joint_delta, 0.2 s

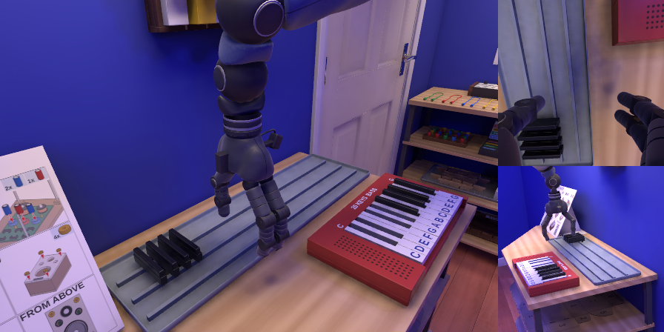R joints 111 13 -114 92 -70 19 -7, 802 35 91, 2 -1 -100, -100 9 -2, 112, tips 0 -68 177, 15 66 178, -15 66 178. Torso joints 576. Base. Camera 442 356 438, 66 -61 -43, -69 -72 -3

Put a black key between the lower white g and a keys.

R492450506451500503506501t500500500i500500500m500500500 B500500500
